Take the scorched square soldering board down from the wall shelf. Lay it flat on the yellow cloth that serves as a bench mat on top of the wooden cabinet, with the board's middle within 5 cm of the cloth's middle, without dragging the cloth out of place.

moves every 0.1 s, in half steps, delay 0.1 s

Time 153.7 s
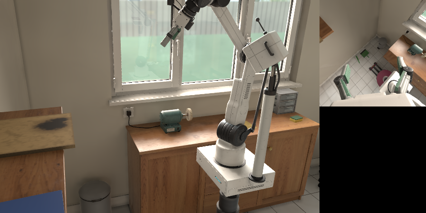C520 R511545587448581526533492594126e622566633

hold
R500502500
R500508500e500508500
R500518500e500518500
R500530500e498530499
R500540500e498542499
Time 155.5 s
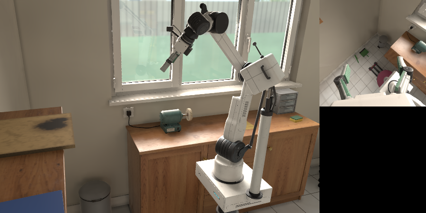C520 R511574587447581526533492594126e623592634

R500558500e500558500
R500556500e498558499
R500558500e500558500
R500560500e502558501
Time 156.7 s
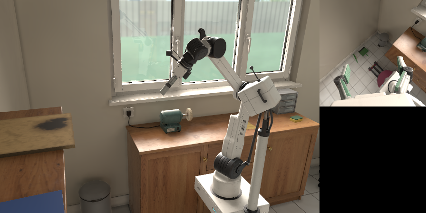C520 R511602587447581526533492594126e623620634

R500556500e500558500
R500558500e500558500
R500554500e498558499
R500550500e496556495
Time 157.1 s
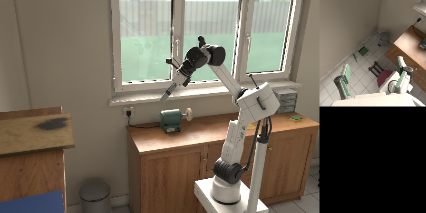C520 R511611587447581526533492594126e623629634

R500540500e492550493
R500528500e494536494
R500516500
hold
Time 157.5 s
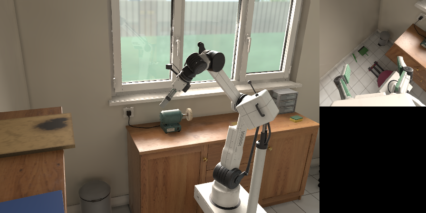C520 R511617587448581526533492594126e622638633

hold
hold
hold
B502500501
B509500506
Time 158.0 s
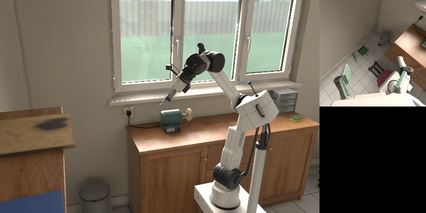C520 R511618587448581526533492594126e622638633

B521500513
B534500521
B545499529
B554498535
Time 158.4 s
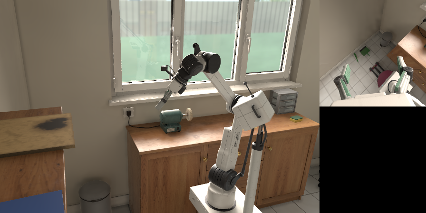C520 R503618580446581523529492595126e615638631

B561497539
B566495541
B567493542
B565491542
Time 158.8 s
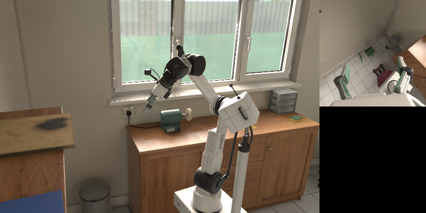C520 R483618560444581517518492598126e590638624

B560489539
B553489535
B545490530
B534491523
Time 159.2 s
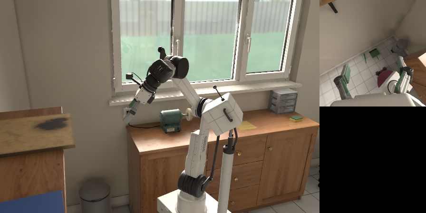C520 R466618542443581511507492599126e564638617

B523493515
B511497507
hold
hold
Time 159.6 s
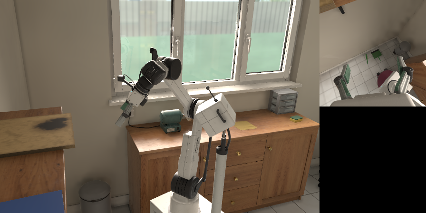C520 R460618536442581509503492600126e552638614

hold
hold
R496498498496502503492
R492498493494506506485
R486494488488510509500
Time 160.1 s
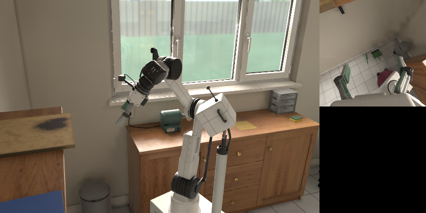C520 R460618537442581508503492600126e553638614

R480492482483514514485
R475488475476520519500
R471486470472522523492
R469484465468524526500
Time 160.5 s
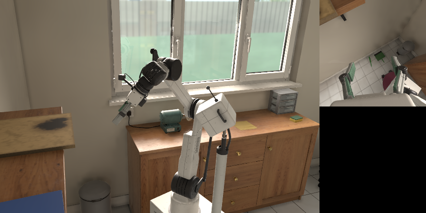C520 R457616534436577506513503599102e553638614

R468482462465524527493
R470480459462522525500
R471478457459522526492
R474478456457520525500
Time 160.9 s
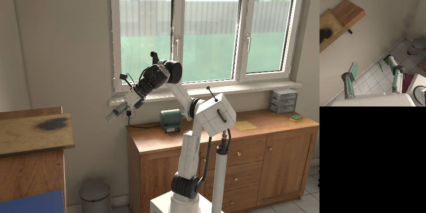C520 R453614528428569502523521595091e552638615

R476476455457518525492
R479476455456516522500
R482476454455514521493
R484476453453512520500
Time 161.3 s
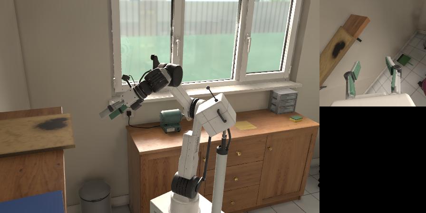C520 R448610521419559496528545585077e552638615

R487476452451510519492
R488476450452508517500
R492474448451506515492
R495474447451504515500
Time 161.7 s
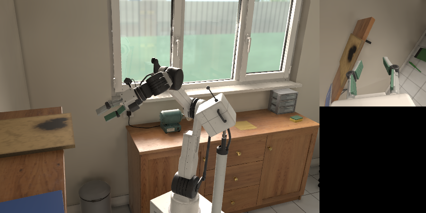C520 R446606514413548487527568568063e552638616

R499474447449504514493
R502476446449502511500
R504476446449500511500
R507476445448496508500
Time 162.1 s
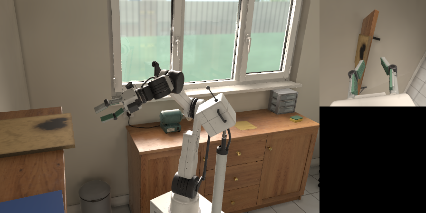C520 R445602505409536478523586546050e552638617

R512478445451494507500
R511480449455494503500
R512484457462494502500
R509488466470494502500
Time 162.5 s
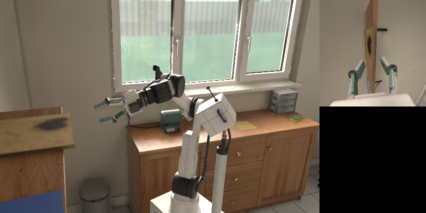C520 R447599497409525468519596522050e551639618

R509492475478496502500
R506494485
R504496493493498501500
R501498498
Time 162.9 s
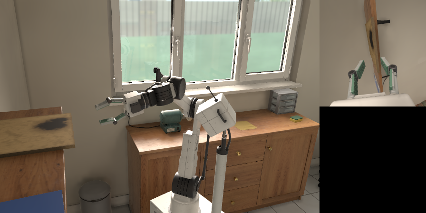C520 R448597492409519463518598508050e551639618

hold
R500500500500500500500
hold
R496504498499502502500
R489508494499502506500
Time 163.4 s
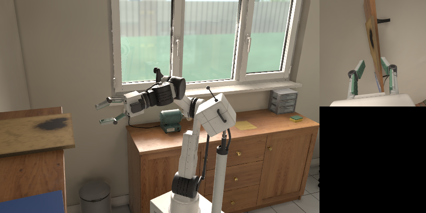C520 R448597492409519462517598507050e551639619

R476516489496506512500
R460526485495508518500
R442534478493512521500
R420538471492512523500
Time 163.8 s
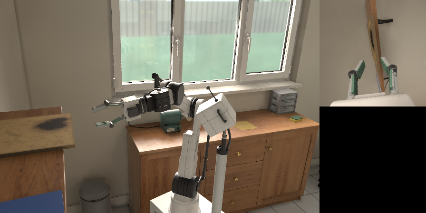C520 R443600490407510465510599504050e551639618

R409536467491510520500
R404530467
R414522470496504507488
R427514474
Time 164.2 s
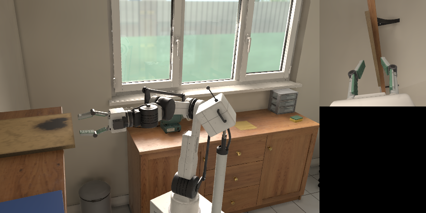C520 R430605485405501469501600500050e550638612

R442508480499502502481
R457504486
R471502491
R484500496
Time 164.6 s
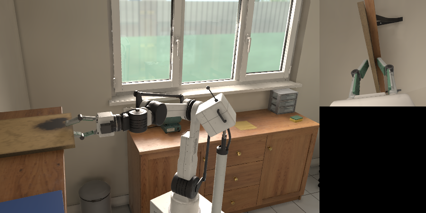C520 R421606482404500470500600500028e547637606

R492500498
hold
R500500500500500500472
R500500500
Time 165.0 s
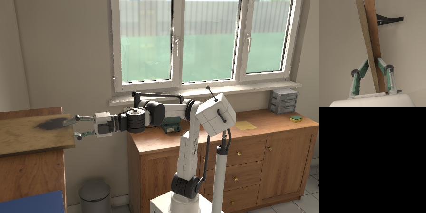C520 R420606482405500470500600500028e546637604

hold
hold
hold
hold
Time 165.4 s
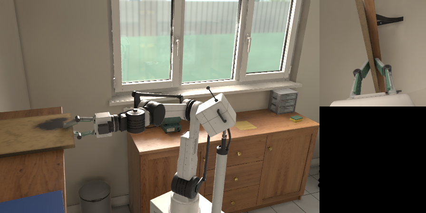C520 R420606482404500470500600500013e546637604

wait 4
R502498501
hold
hold
R504492502497500510500
R507486504493500521500
R509480505491500534500
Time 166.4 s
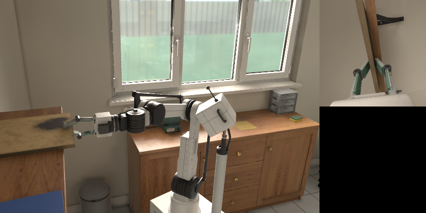C520 R420606482405498470499600499013e546637604

R512476504487500541500
R516472504487500541500
R524470506489500537500
R535470510492500527500
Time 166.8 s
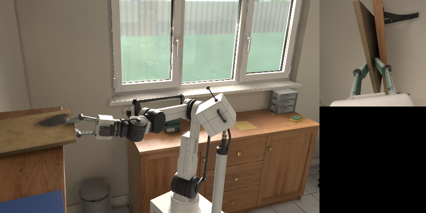C520 R422602482407478471479598494013e547637606

R543472514
R546478516
R543482514498498504500
R529488509
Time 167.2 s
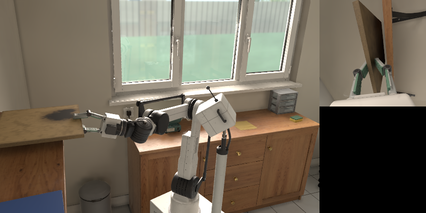C520 R428598484409471472472596492013e549637610

hold
hold
hold
hold
R500498500499500506500 B499500499
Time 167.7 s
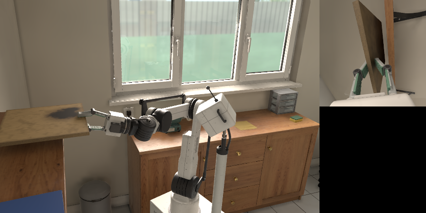C520 R431598485409471471472596491013e550638612

B496501496
B493502491
B489504486
B485505482
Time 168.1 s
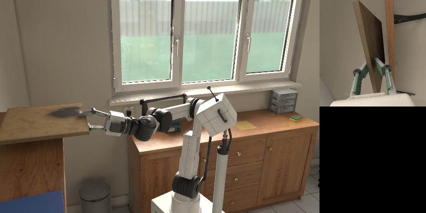C520 R430598489408470473471595492013e553638613

B481505477
B477506473
B473507468
B468507464
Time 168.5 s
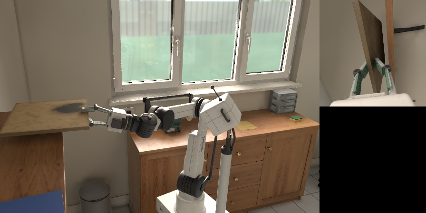C520 R431598501407470480471595494013e563638616

B464508460
B459508457
B455506453
B451505449
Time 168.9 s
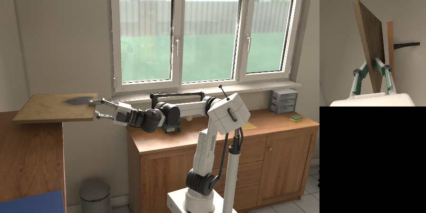C520 R435598520405470490470595497013e575638619

B446505446
B442503444
B438500441
R502498501498500504500 B435497438
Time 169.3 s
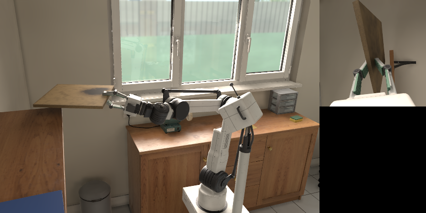C520 R444598550405470505470595502013e598638625

B432494436
B430491435
B428487434
B426483433
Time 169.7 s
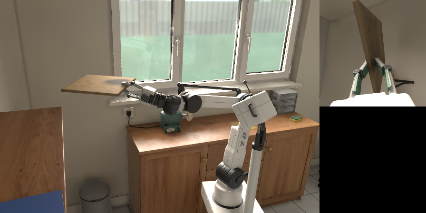C520 R462598588407470523471595507013e626638633

B426479432
B427476431
B428472431
B430468432
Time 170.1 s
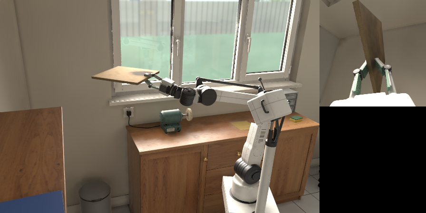C520 R488598631414470541473595513013e658638641

R501498503500500504500 B432465432
B435463433
B439460435
B443459436
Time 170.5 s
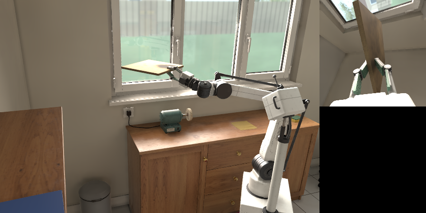C520 R521598673424470558476595517013e690638649

B447459438
B452458440
R499498502501502503500 B457458443
B461459445
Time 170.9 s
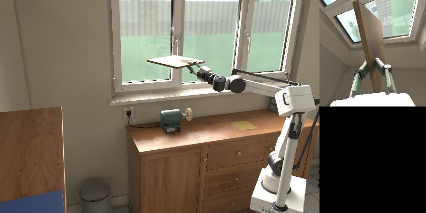C520 R555598711435470570479595521013e718638656

B465461449
B469463452
B474465455
B478468459
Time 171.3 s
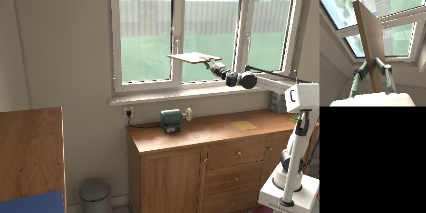C520 R586598739447471580483596523013e739638661

B481471463
B484474467
B487477471
B489481476
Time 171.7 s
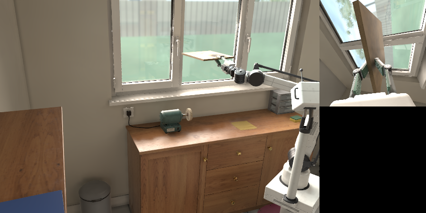C520 R608598759456471585485596525013e754638664

R498498499 B492485481
B494488485
R497498501504500500500 B496492490
B498495495
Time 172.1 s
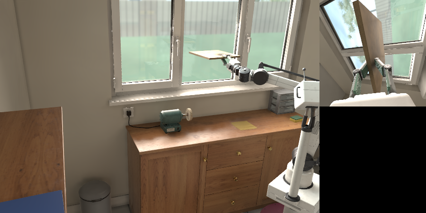C520 R621597768461471587487596526013e762638666

hold
R500498500506500501500
hold
hold
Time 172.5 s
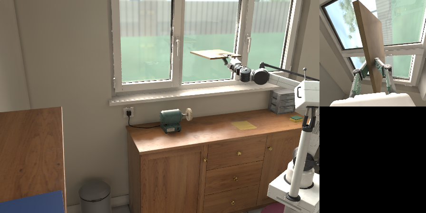C520 R621598768460471587487596527013e762638666

hold
hold
R509508500
R521518500
R537536499504502502500
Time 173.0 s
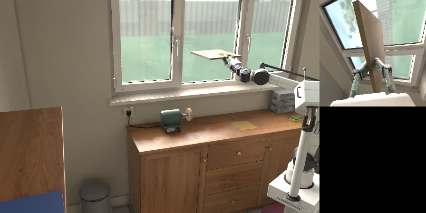C520 R622598769460470587487595527013e762638666

R552550496504504502500
R567570498
R581584498502504501500
R591596499502504501500
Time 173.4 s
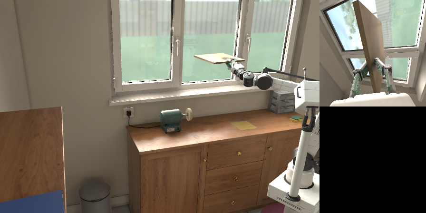C520 R630607768462470587488595527013e769639663

R596604499502506501500
R596608499502506501500
R593612500500506500500
R591614499500506500500
